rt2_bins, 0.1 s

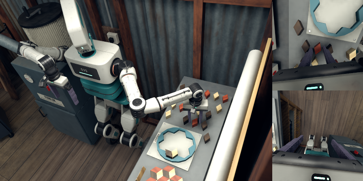R 370 42 1174, 0 0 -100, 0 -100 0, 128. L 79 668 913, 0 0 -100, 32 -95 0, 46. Base. Camera 877 923 2073, -55 -43 -71, -47 87 -16

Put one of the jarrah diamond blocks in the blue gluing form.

0 128 128 128 128 128 128 0 128 128 128 128 128 128 214 128 128 128
